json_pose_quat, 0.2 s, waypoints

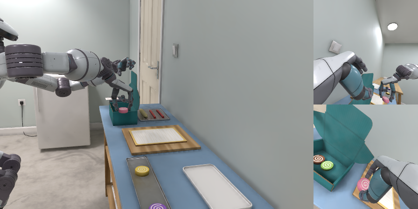R 785 -281 140, 1 0 -100, 100 0 1, 30, tips 22 23 153, 22 91 155, 9 55 84. L 872 50 296, -29 -88 -37, -60 47 -65, 63, tips 21 -16 153, 30 -99 155, 6 -100 154. Base. Camera 459 -1631 531, 35 90 -26, 94 -35 3
{"right": {"position": [0.785, -0.281, 0.140], "rotation": [0.004, 0.706, 0.709, 0.001], "gripper": 0.030, "thumb": [0.022, 0.023, 0.153], "index": [0.022, 0.091, 0.155], "middle": [0.009, 0.055, 0.084]}, "left": {"position": [0.872, 0.050, 0.296], "rotation": [0.297, 0.196, -0.804, 0.477], "gripper": 0.063, "thumb": [0.021, -0.016, 0.153], "index": [0.030, -0.099, 0.155], "middle": [0.006, -0.100, 0.154]}, "base": [0.000, 0.000, 0.000]}

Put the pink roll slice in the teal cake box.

{"right": {"position": [0.804, -0.181, 0.138], "rotation": [0.001, 0.668, 0.745, 0.005], "gripper": 0.028, "thumb": [0.022, 0.024, 0.153], "index": [0.022, 0.090, 0.155], "middle": [0.009, 0.054, 0.088]}, "left": {"position": [0.872, 0.051, 0.297], "index": [0.030, -0.100, 0.155]}}
